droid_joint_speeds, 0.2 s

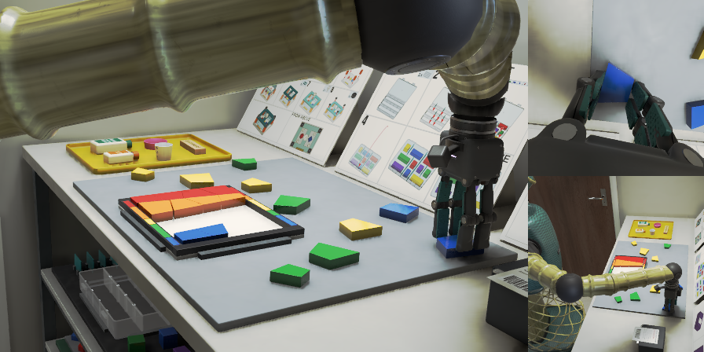R joints 114 50 55 83 -73 -75 -132, 844 -421 894, 0 0 -100, 37 93 0, 45. Torso joints 559. Base. Camera -28 -915 1236, 66 70 -27, 73 -68 3

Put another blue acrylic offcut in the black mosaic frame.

[0.15, 0.00, -0.01, 0.06, 0.05, -0.10, 0.04, 0.69, -0.001, 0.000, 0.000, 0.00]
